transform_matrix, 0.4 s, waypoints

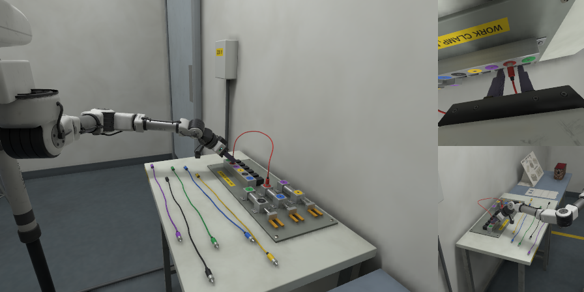R 881 226 919, 73 0 -69, 0 100 0, 28. Base. Camera 431 -699 1335, 37 87 -33, 92 -38 1
matrix: -0.687 -0.002 0.726 0.881 -0.003 1.000 -0.001 0.226 -0.726 -0.003 -0.687 0.919; gripper: 0.028
base: 0.000 0.000 0.000

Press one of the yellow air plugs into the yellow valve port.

matrix: -0.691 -0.001 0.723 0.875 -0.007 1.000 -0.005 0.227 -0.723 -0.009 -0.691 0.922
